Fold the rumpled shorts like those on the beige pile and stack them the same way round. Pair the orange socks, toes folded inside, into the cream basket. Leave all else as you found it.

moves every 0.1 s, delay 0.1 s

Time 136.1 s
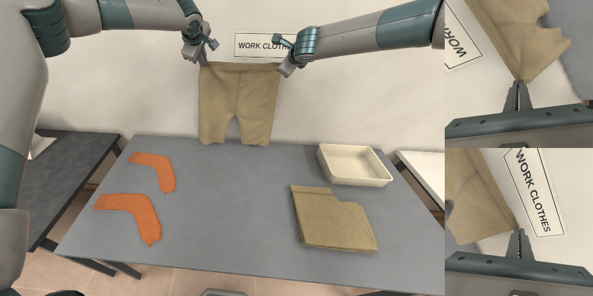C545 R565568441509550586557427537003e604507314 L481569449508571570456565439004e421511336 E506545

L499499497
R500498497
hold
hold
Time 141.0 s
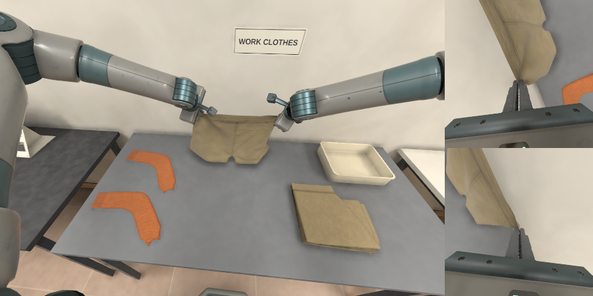C545 R562608404508567574556436553003e619523312 L478609412507572569467567433004e402523335 E506545

R498524474495500500500 L497524474497500500500
R497525474495500501500 L497524474496500500500
R497524474495500500500 L497523474496500501500
R498524474495500500500 L497524474496500500500
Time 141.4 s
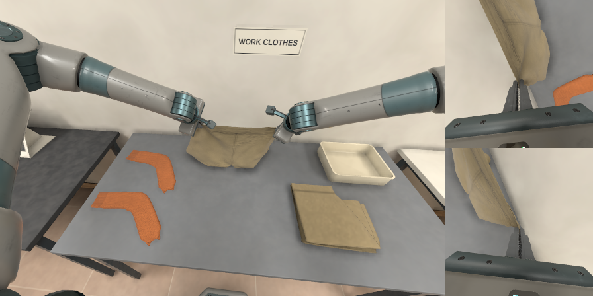C545 R561618394507572569556440557003e621528312 L477618403506575566467564431004e401527336 E506545

R498524473495501500500 L497524474497500500500
R498524473495501501500 L497524474497500500500
R497524474495500501500 L497524474497500501500
R498524474495500501500 L497524473496500501500
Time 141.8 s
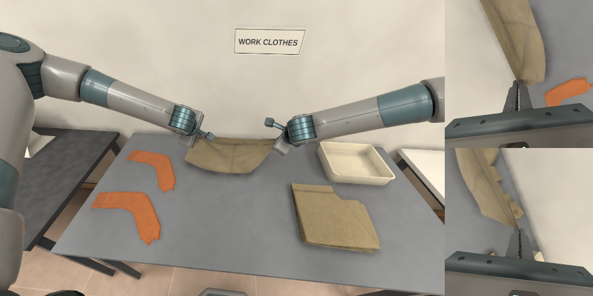C545 R560627386507576565557443560003e622532313 L476627394506577563467561428004e399532336 E506545

R498524474495500500500e503519502 L497524474e494526502
R498524474495500500500e507526500 L497524474497500500500e492527501
R497524473495500500500 L497524474496500500500
R497524474495500501500 L497524474495500500500
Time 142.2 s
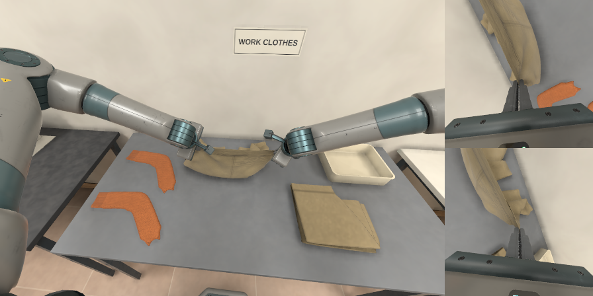C545 R559636377507580560557448563003e623538313 L475636386505580560466558426004e398540337 E506545

R497524473495500501500 L497524473495500501500
R498525473495500501500 L497525473495500501500
R498525473495500500500 L497525473495500501500
R498524474495500500500 L497525474495500500500
